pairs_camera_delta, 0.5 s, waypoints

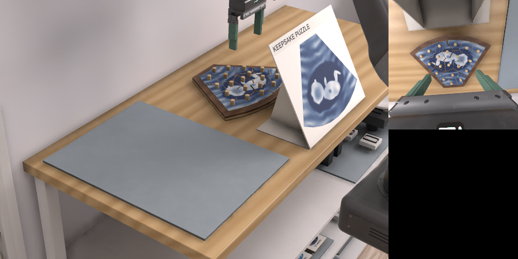R 137 -245 1720, -1 84 54, -60 43 -68, 110. Base. Camera 874, 1 -85 -53

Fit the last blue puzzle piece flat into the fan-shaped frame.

position x=-6 y=-7 z=-23 rotation rx=-0.2 ry=+4.2 rz=+2.4 | base forward=+0 left=+0 turn_left=+0.0
